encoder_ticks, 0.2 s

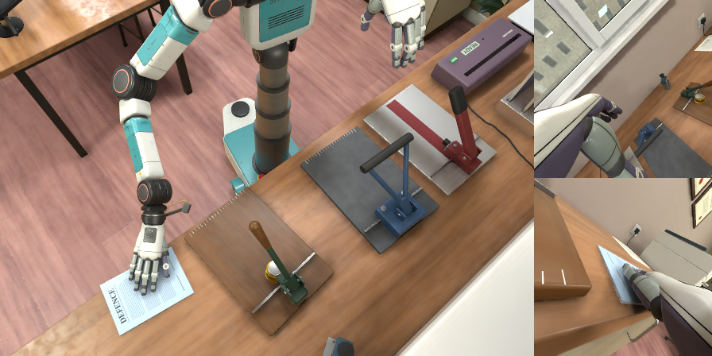R joints -10 50 3 81 9 -29 55, 458 -605 806, 29 -15 -94, 78 -53 33, 28, tips 56 104 74, 27 141 91, 4 152 94, -18 143 90, -40 120 82. L joints 120 22 -72 100 -95 106 -104, 451 -4 1368, 0 0 -100, -100 0 0, 93, tips 15 10 122, 21 -103 119, 4 -105 123, -13 -106 119, -28 -102 98. Torso joints 469. Camera 879 -478 1939, -42 21 -88, 46 89 0
1939,2622,2085,2973,2155,1723,2670,28,56,104,74,27,141,91,4,152,94,-18,143,90,-40,120,82,3417,2301,1228,3189,964,3252,866,93,15,10,122,21,-103,119,4,-105,123,-13,-106,119,-28,-102,98,469

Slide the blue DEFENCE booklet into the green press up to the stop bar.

1841,2612,2144,3043,2144,1710,2690,23,56,104,74,27,138,95,3,146,101,-18,140,94,-40,121,81,3417,2300,1228,3188,963,3252,866,93,15,10,122,21,-103,119,4,-105,123,-13,-106,119,-28,-101,98,469
